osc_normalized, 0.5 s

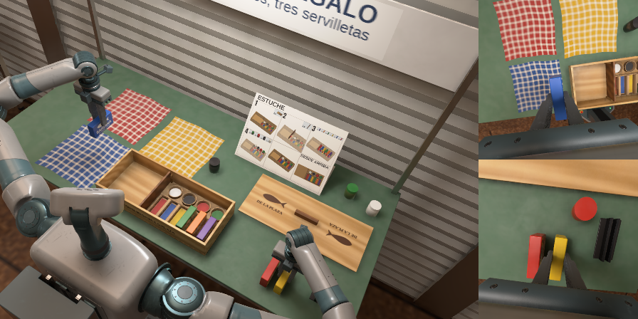R 432 -421 50, 0 0 -100, -4 -100 0, 28. L 520 449 267, 0 0 -100, 0 -100 0, 27. Base. Camera -221 -472 1390, 59 26 -77, 49 -87 8

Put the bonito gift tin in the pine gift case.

[0.001, -0.006, 0.063, 0.000, 0.000, 0.000, 0.68, 0.000, 0.000, 0.000, 0.000, 0.000, 0.000, 0.68, 0.000, 0.000, 0.000]
